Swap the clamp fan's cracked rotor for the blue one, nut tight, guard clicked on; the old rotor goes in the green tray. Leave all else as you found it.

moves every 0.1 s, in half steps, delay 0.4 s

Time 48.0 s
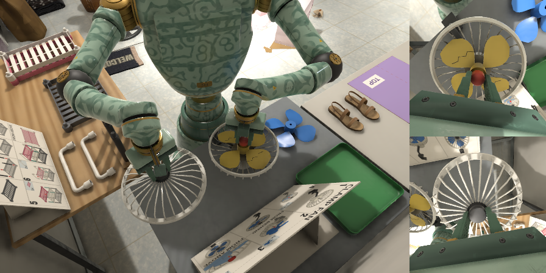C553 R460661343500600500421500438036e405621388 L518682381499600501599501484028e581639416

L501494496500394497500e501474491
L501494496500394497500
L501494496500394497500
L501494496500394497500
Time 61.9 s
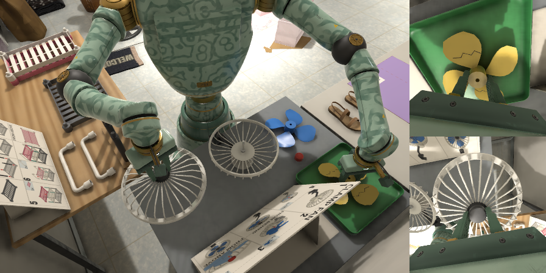C553 R460661343500600500421500438036e405621388 L603711358499600500400499491039e598631426

hold
L500500503
hold
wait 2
L500480500
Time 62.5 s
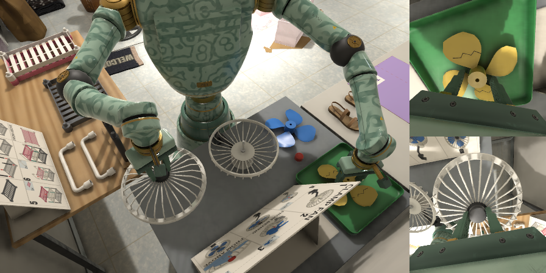C553 R460661343500600500421500438036e405621388 L603712357500600499400500491058e597632426

L498458503
L491438516
L483432534e547454534
L469450559
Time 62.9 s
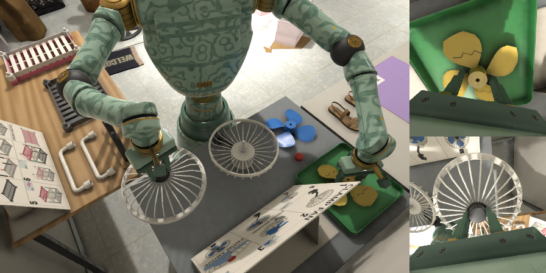C553 R460661343500600500421500438036e405621388 L603712358500600500400500491058e597632426

L457478580502500501500
L453494589
L453500592
L452502594
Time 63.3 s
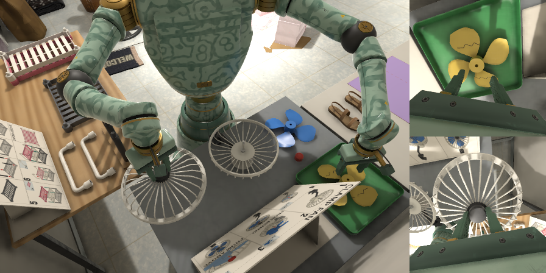C553 R460661343500600500421500438036e405621388 L601699362501600499400500491058e605625431

L450504593
L450504593
L452502591
L452502591
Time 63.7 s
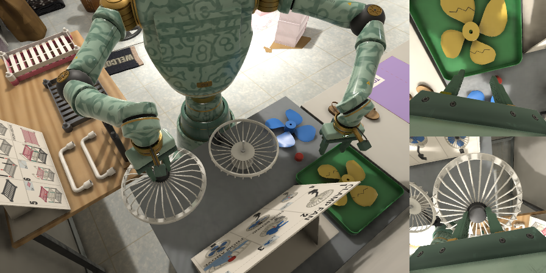C553 R460661343500600500421500438036e405621388 L591698381501600499400501491058e614621445

L453504592
L453504589
L457502580
L468500561
